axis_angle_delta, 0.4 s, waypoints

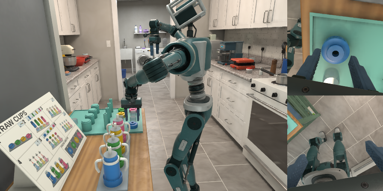R 316 -156 371, 0 0 -100, 0 -100 0, 110. L 273 356 57, 0 0 -100, 95 32 0, 54. Base. Camera -205 1281 522, 38 -87 -30, -92 -39 -3

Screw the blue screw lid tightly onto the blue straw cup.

right position: 0.0 0.0 0.0
left position: 0.1 0.1 -1.7; rotation: -0.11 -0.99 -0.09 0.1
